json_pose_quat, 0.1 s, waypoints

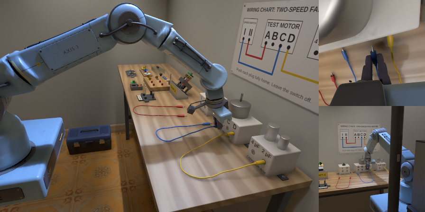R 761 40 61, 26 -1 -97, -4 -100 0, 11. Camera 365 -526 439, 25 87 -43, 97 -26 3
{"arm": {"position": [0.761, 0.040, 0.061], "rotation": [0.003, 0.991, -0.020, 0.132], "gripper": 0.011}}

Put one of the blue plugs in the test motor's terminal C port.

{"arm": {"position": [0.764, 0.041, 0.051], "rotation": [-0.003, 0.991, -0.006, 0.132], "gripper": 0.000}}
